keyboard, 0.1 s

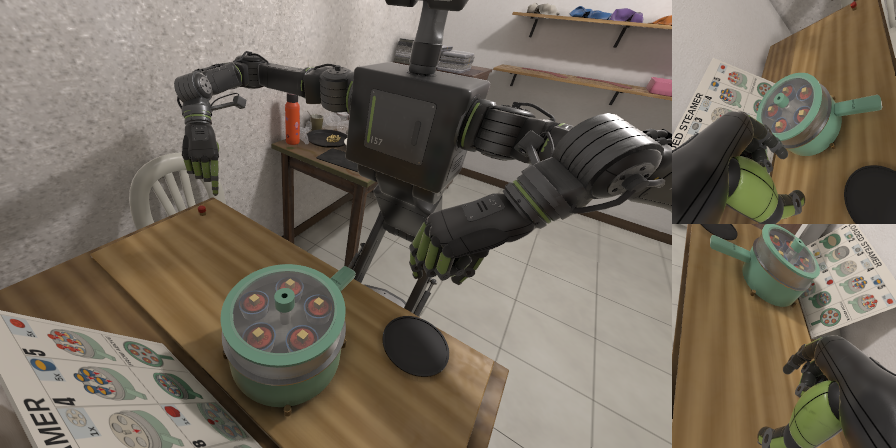R -275 389 679, 0 100 0, 32 0 -95, 44, tips 15 6 124, 16 87 125, 6 43 75, -10 40 66, -21 39 60. L 168 298 306, -2 100 -1, 100 2 -9, 25, tips 15 -19 124, 15 -74 126, 6 -44 74, -10 -41 66, -22 -39 59. Base. Camera 1378, 5 59 81, 100 -8 0

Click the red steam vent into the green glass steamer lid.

R> a10 f8 w10 x6 thumb 0 2 0 index 0 -2 0 L> d5 r1 s1
